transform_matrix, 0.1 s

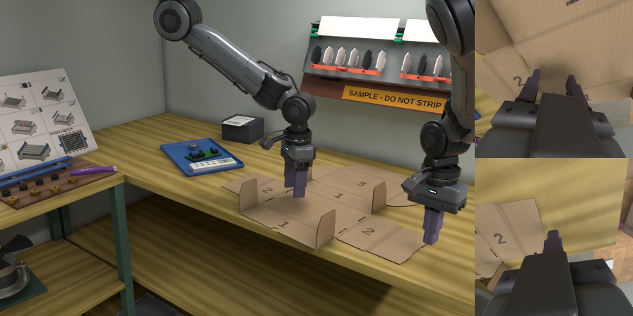R 315 -264 47, 1 -2 -100, 24 -97 2, 0. L 229 77 42, -1 1 -100, -27 -96 0, 54. Base. Camera -419 -751 512, 47 81 -35, 87 -50 0
right matrix: 0.971 0.240 0.007 0.315 0.240 -0.970 -0.024 -0.264 0.001 0.025 -1.000 0.047; gripper: 0.000
left matrix: 0.962 -0.271 -0.006 0.229 -0.271 -0.962 0.007 0.077 -0.007 -0.005 -1.000 0.042; gripper: 0.054
base: 0.000 0.000 0.000

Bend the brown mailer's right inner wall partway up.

right matrix: 0.971 0.240 0.006 0.315 0.240 -0.971 -0.025 -0.264 0.000 0.025 -1.000 0.043
left matrix: 0.963 -0.270 -0.006 0.230 -0.270 -0.963 0.006 0.075 -0.007 -0.004 -1.000 0.039
